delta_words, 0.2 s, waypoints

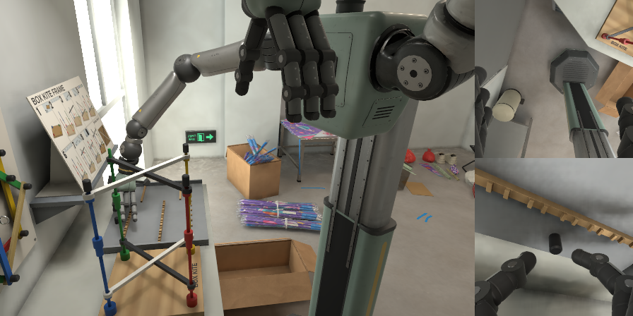R -428 614 966, -23 94 -25, 65 -4 -76, 36, tips 0 -28 145, 23 96 135, 0 26 146, -23 101 131. L 44 67 377, 0 100 0, -47 0 88, 126, tips 0 76 145, 23 -74 147, 0 -74 147, -23 -74 147. Base. Camera 670, 1 38 93, 100 -2 0

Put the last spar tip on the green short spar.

R left 1 down 2 near 1 tipaway 0 close 1t500500499i500505496m500500500r500502499 L right 0 B500500500
